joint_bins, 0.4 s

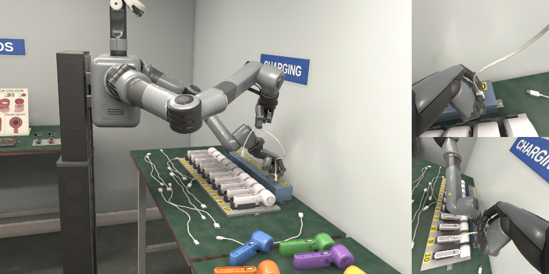R joints 47 66 -29 107 101 -78 -21, 554 -186 313, -10 0 -100, 38 92 -4, 0, tips 17 38 108, 24 50 109, 6 45 63, -14 43 56. L joints 68 16 -90 68 27 -55 126, 668 -113 86, 15 -38 -91, -92 -39 1, 0, tips 16 -35 107, 24 -53 109, 6 -45 64, -14 -43 56. Torso joints 722. Base. Camera 124 -1480 627, 17 95 -25, 98 -17 5

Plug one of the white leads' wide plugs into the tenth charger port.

128 128 128 128 128 128 128 0 128 128 128 128 128 128 128 128 128 128 128 128 127 125 127 123 127 130 128 0 128 128 128 128 128 128 128 128 128 128 128 128 128 128 128 128
